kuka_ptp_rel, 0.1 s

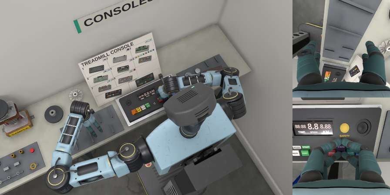R joints 42 37 -70 127 39 -99 166, 368 -89 68, 24 0 -97, 1 -100 1, 0, tips 19 -5 128, 19 8 128, -19 7 127, -19 -7 128. L joints 69 87 -79 125 -97 83 55, 367 344 130, 0 0 -100, 96 28 0, 112, tips 19 66 131, 19 -66 131, -19 -66 131, -19 66 131. Torso joints 676. Base. Camera -118 263 1435, 34 -17 -92, -45 -89 0

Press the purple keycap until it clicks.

R: PTP_REL {A1 -0.14, A2 -0.10, A3 -0.22, A4 -0.49, A5 -0.26, A6 0.42, A7 -0.13}
R: GRIP(10.7)
L: PTP_REL {A1 -0.01, A2 -0.14, A3 0.00, A4 -0.21, A5 0.02, A6 0.03, A7 -0.07}
